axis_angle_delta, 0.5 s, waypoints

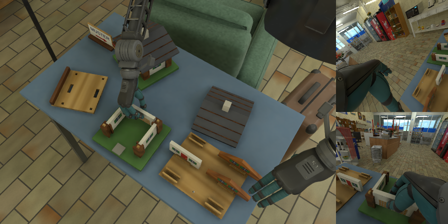R 519 -352 75, -4 47 -88, 100 6 -1, 9, tips 15 33 125, 21 56 126, 4 57 125, -12 57 122. L 577 103 307, 3 -8 -100, -90 44 -6, 96, tips 15 12 123, 21 -106 124, 4 -106 125, -13 -107 122. Base. Camera 878 12 960, -41 -28 -87, -58 82 1

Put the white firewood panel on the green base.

right position: 0.0 0.0 -1.6; rotation: -0.19 -0.87 -0.46 0.1; gripper: 0.0; thumb: 0.1 0.6 -0.2; index: 0.0 -0.4 -0.1; middle: 0.0 -0.1 0.0; ring: -0.1 0.0 0.0
left position: 0.0 0.0 0.0
base: 0.0 0.0 0.0
